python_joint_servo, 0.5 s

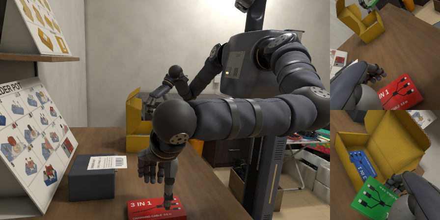R joints 16 39 -28 137 32 -90 28, 412 -153 888, 0 0 -100, 92 39 0, 70, tips 15 4 124, 21 89 125, 4 90 125, -13 89 122, -27 83 111. L joints 45 56 -37 62 101 -91 -93, 515 428 845, 0 -1 -100, -3 100 -1, 81, tips 15 1 124, 21 -94 126, 4 -95 125, -12 -95 122, -28 -96 107. Torso joints 680. Base. Camera 621 859 1133, -23 -95 -22, -97 22 5
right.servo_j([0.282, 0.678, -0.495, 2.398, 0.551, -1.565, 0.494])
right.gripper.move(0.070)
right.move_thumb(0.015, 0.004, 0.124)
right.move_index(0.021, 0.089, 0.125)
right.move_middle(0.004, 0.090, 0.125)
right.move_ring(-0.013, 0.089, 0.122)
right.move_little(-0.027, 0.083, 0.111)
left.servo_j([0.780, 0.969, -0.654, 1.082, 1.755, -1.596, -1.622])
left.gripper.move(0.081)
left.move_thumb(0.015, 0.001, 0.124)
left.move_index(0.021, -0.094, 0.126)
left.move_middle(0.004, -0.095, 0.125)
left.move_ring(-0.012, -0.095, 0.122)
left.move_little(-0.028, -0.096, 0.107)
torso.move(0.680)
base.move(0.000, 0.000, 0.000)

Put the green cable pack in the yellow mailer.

right.servo_j([0.426, 0.278, -0.791, 2.275, 0.059, -1.908, 0.813])
right.gripper.move(0.055)
right.move_thumb(0.015, 0.015, 0.124)
right.move_index(0.021, 0.083, 0.125)
right.move_middle(0.004, 0.087, 0.125)
right.move_ring(-0.013, 0.088, 0.122)
right.move_little(-0.028, 0.086, 0.109)
left.servo_j([0.780, 0.968, -0.654, 1.080, 1.754, -1.595, -1.624])
torso.move(0.681)
